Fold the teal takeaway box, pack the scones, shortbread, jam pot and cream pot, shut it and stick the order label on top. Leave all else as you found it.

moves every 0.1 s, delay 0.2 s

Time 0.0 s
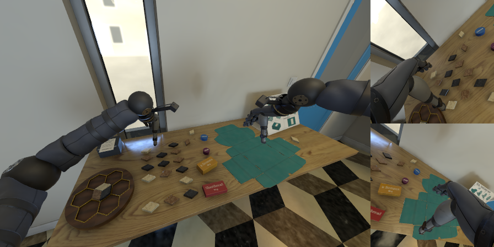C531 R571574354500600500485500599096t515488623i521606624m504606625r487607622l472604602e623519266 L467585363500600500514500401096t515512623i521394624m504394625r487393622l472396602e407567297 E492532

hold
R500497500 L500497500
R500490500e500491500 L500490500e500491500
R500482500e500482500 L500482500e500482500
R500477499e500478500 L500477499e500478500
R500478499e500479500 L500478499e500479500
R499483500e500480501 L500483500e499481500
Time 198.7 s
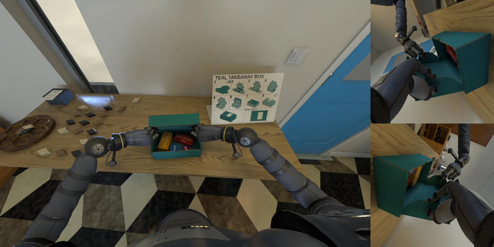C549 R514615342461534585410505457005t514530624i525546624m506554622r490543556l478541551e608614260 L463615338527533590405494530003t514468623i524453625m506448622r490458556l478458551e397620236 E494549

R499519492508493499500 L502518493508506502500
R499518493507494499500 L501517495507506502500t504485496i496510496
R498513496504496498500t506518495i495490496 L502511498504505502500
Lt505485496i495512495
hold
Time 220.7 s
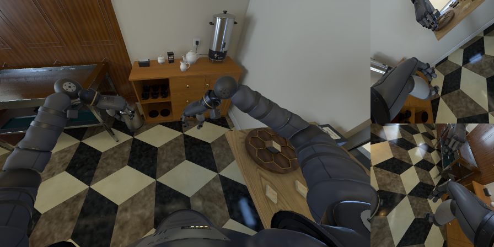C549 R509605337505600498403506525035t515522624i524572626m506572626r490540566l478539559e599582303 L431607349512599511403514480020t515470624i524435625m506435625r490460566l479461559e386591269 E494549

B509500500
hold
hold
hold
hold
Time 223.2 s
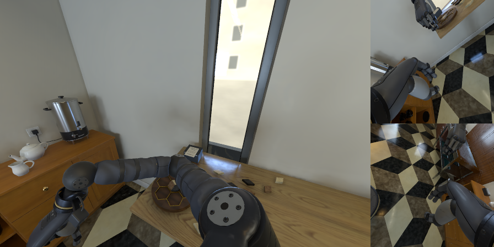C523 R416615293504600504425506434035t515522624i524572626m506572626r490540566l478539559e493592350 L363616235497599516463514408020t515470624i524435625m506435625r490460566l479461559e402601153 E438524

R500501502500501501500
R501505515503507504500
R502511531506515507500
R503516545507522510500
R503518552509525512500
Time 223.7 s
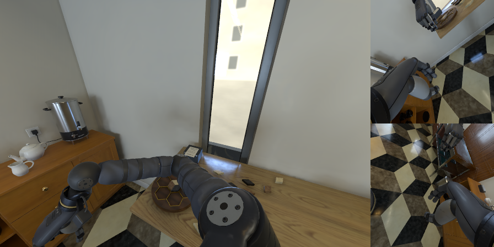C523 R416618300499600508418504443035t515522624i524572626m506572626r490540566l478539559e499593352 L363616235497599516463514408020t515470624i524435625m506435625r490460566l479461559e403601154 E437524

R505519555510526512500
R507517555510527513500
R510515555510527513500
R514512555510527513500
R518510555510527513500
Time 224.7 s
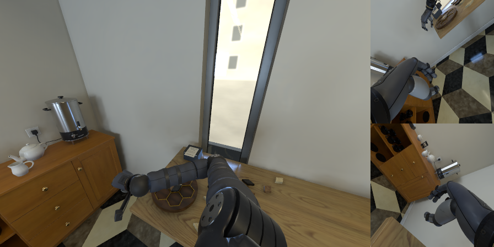C523 R429630358484585550410466528035t515522624i524572626m506572626r490540566l478539560e534595353 L363616235497599516463514408020t515470624i524435625m506435625r490460566l479461559e402601153 E437524

R537503547510526512500
R539503545510526511500
R542502542509526511500
R544503540509526511500e508502497
R547504537509526512500e506502497
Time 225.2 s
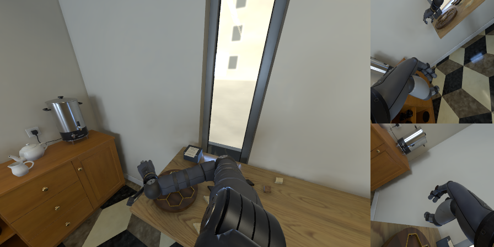C523 R448632384495572570442441556035t515522624i524572626m506572626r490540566l478539560e543595351 L363616235497599516463514408020t515470624i524435625m506435625r490460566l479461559e402601153 E437524

R549506534509526512500e505505496
R551506530509526511500e504507496
R553507527509526511500e503508495
R554508525509527511500e504509494
R554509524509526511500e501509495
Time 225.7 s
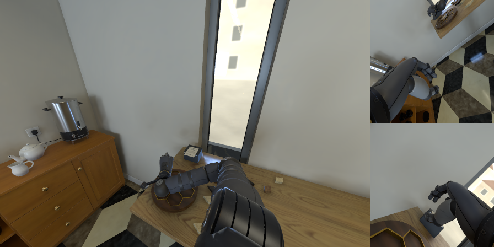C523 R475633403515560578487423562035t515522624i524572626m506572626r490540566l478539560e548595350 L363616235497599516463514408020t515470624i524435625m506435625r490460566l479461559e402601153 E437524

R547512526507521509500
R538515527504516507500
R527517526502509504500
R517517523
R508510514
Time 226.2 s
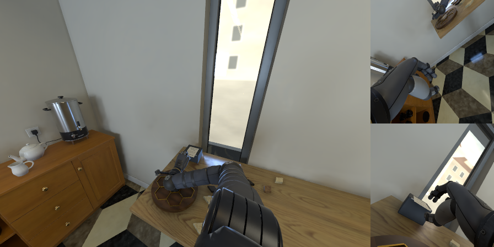C523 R501639418534555577522416550035t515522624i524572626m506572626r490540566l478539560e549599347 L363616235497599516463514408020t515470624i524435625m506435625r490460566l479461559e402601153 E437524

hold
hold
hold
hold
hold
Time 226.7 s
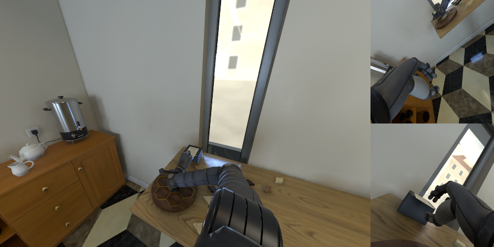C523 R504643423535554576523416549035t515522624i524572626m506572626r490540566l478539560e548601347 L363616235497599516463514408020t515470624i524435625m506435625r490460566l479461559e402601153 E437524

R504503511500501500500t500504501i500493500m500494500
R509505522
R511504525t500505500i500493499m500494499
R510501523t500506500i500493500m500494500
R506500514t500506500i500494500m500495500
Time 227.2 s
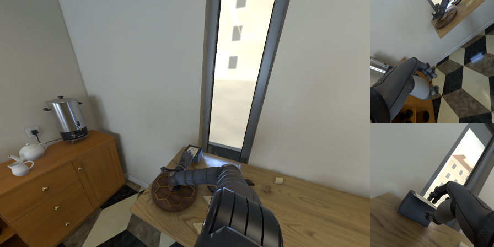C523 R506644429535554576523416549026t515525625i524566626m506566626r490540566l478539560e547602347 L363616235497599516463514408020t515470624i524435625m506435625r490460566l479461559e402601153 E437524

Rt500505500i500494500m500495500
Rt500506500i500493500m500495500
Rt500506500i500494500m500495500
R501500500t500506500i500499500m500495500
Rt500506500i499500499m500495500
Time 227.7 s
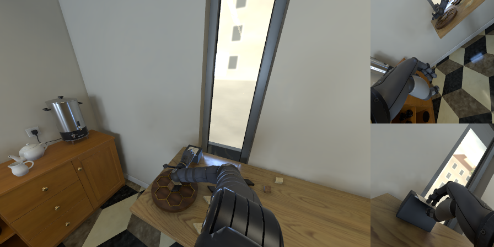C523 R508644434535554576523416549009t515534625i524557626m506558626r490540566l478539560e546602347 L363616235497599516463514408020t515470624i524435625m506435625r490460566l479461559e402601153 E437524

Rt500506500m500499500
Rt500504499i499496499m500497499
Rt500509497i499493499m500494497r500500499l501500499
Rt501508496i499492498m500493496r500500497l501500497
hold
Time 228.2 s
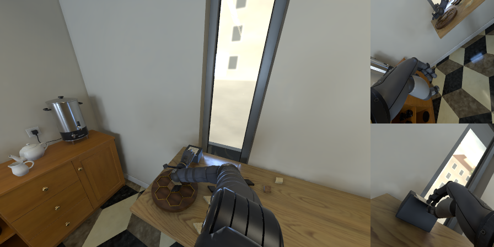C523 R508644434535554576523416549003t515538625i524556626m506557627r490540566l478539559e546602347 L363616235497599516463514408020t515470624i524435625m506435625r490460566l479461559e402601154 E437524

R500501501t500507497r500500497l500500497
R500493500t500508497m499494497r500500497
R500483500t501509497i498493497r500500497l500501498
R499474499t501510497r500500497l501501498
R499469498t501511496i499493497m500495498l501501498e508477508
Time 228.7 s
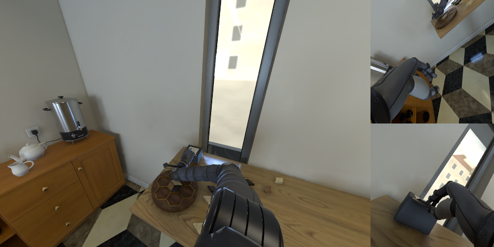C523 R508641434535554576523416549000t515541623i524553626m506554624r490540561l479539555e547601347 L363616234497599516463514408020t515470624i524435625m506435625r490460566l479461559e402601153 E437524

R500467499r500501498l500501498
R500471500
R500483501r499501498l500501498
hold
R500500500
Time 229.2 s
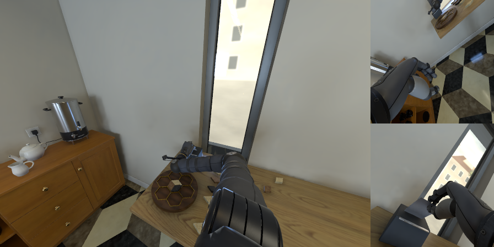C523 R508626434535554576523416549000t515542623i524552625m506554625r490541558l479541552e551590351 L363616235497599516463514408020t515470624i524435625m506435625r490460566l479461559e402601154 E437524

Rr500501499l500501499
R498499498
R488496490501496500500
R476491480502492500500
R466487471503489500500
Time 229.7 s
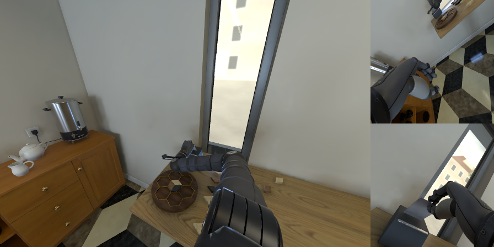C523 R507625433535554576523416549000t515542623i524552625m506554625r490542556l478542551e552589351 L363616235497599516463514408020t515470624i524435625m506435625r490460566l479461559e402601153 E437524

R460484465504487500500
R458483462504486500500
R458484462504486501500
R460486460504485501500e495504501
R461487458504485501500
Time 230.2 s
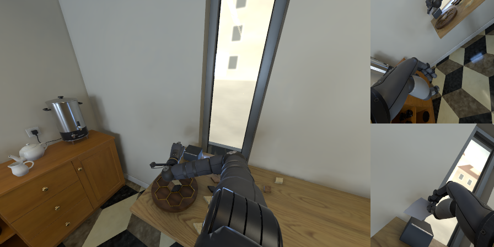C523 R486617416516549586512413548000t515542623i524552625m506554625r490542556l478542551e552589351 L363616235497599516463514408020t515470624i524435625m506435625r490460566l479461559e402601153 E437524

R463486457504485500500
R465488455504484500500
R467490453504483501500
R468491452504483501500
R469493451504483501500e491512497
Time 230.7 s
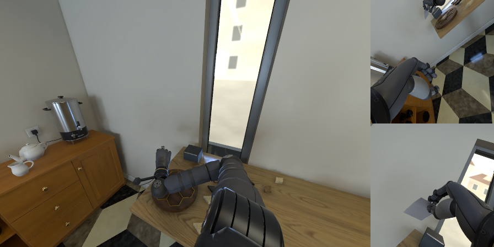C523 R465609392490543590499410543000t515542623i524552625m506554625r490542556l478542551e549593350 L363616235497599516463514408020t515470624i524435625m506435625r490460566l479461559e402601153 E437524

R471495450505483501500t501510497i498493497r500501500
R473497449505482500500
R475499447505481500500
R478501446505481501500
R481502447504482501500e493513494
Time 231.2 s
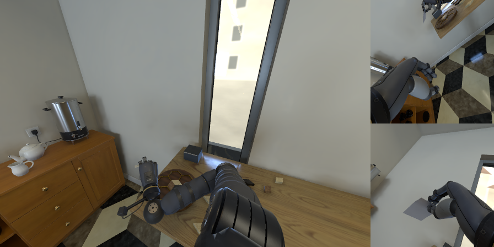C523 R448606364461535585488406533000t515542624i524552625m506554625r490543556l478542551e544601348 L363616235497599516463514408020t515470624i524435625m506435625r490460566l479461559e402601153 E437524

R485502455504485501500
R488502466503488501500
R493503482502493500500
R498501495
R500501500500499500500
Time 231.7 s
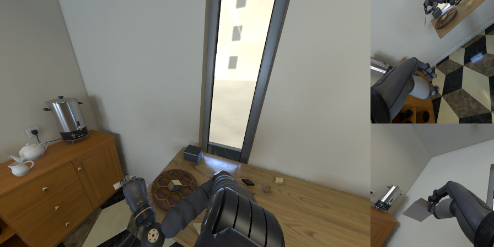C523 R439606340439528574482404522000t515542624i524552625m506554625r490543556l478542551e541609344 L363616235497599516463514408020t515470624i524435625m506435625r490460566l479461559e402601153 E437524

hold
hold
hold
hold
hold
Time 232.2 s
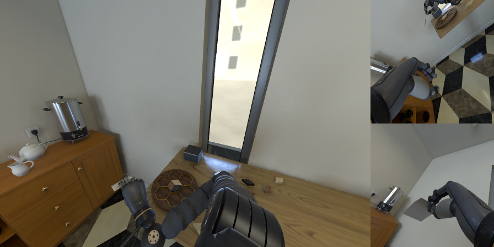C523 R439607339438528573482404521000t515542624i524552625m506554625r490543556l478542551e541609344 L363616235497599516463514408020t515470624i524435625m506435625r490460566l479461559e402601153 E437524

R500500501
hold
hold
hold
E507494
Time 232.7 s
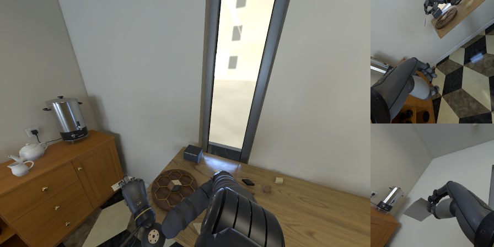C523 R438607340438528573482404521000t515542624i524552625m506554625r490543556l478542551e541609344 L363616235497599516463514408020t515470624i524435625m506435625r490460566l479461559e402601153 E437524

E528477
E559451
E592423
Rt502510496i497492497 E620400
E637385
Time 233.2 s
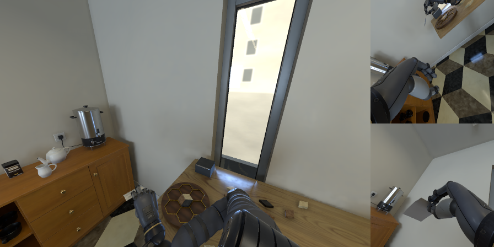C516 R456610348449528582485404524000t515542624i524552625m506554625r490543556l478542551e558612336 L366619255500599516450514415020t515470624i524435625m506435625r490460566l479461559e392604169 E446516

E642382
E633389
E612406
E581432
E547461
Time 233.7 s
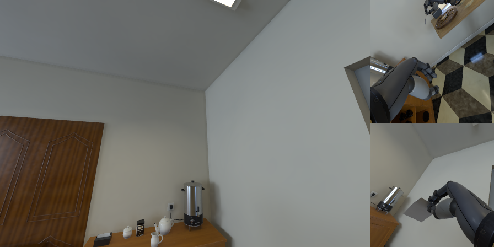C482 R548623351516528595505404528000t515542624i523552625m506553625r490543556l478542551e616626275 L418633341510599513406514469020t515470624i524435625m506435625r490460566l479461559e382617259 E487482

hold
hold
hold
hold
hold
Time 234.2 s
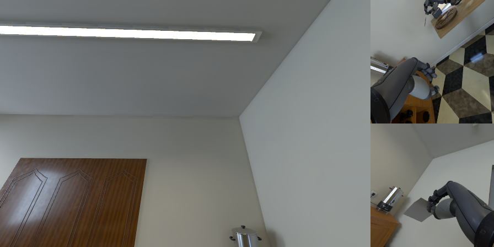C471 R573627340536528589511404526000t515542624i523552625m506553625r490543556l478542551e623629251 L445636359513599510401514490020t515470624i524435625m506435625r490460566l479461559e391621287 E500471

hold
B499500500
Rt502510497m499496499 B495500500
B488500499
B480500498
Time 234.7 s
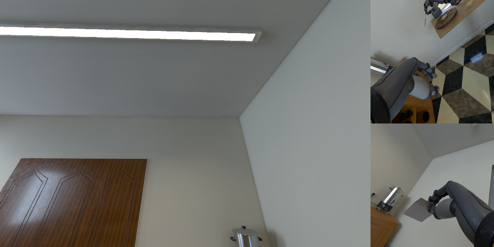C471 R573627340536528589511404526000t515542624i523552625m506553625r490543556l478542551e623629251 L445636359513599510401514490020t515470624i524435625m506435625r490460566l479461559e391621287 E500471

R500498497500500500500 B473500498
B466500497
B459500497
B453500496
B448500496
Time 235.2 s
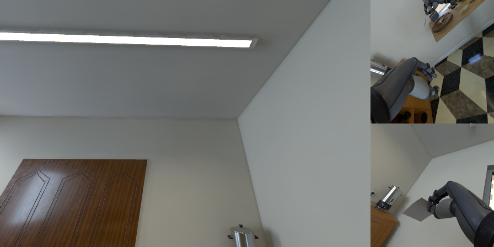C471 R573627340536529589511404526000t515542624i523552625m506553625r490543556l478542551e623629253 L445636359513599510401514490020t515470624i524435625m506435625r490460566l479461559e391621289 E500471

B443500495
B439500495
B435501494
B433501494
B431500496
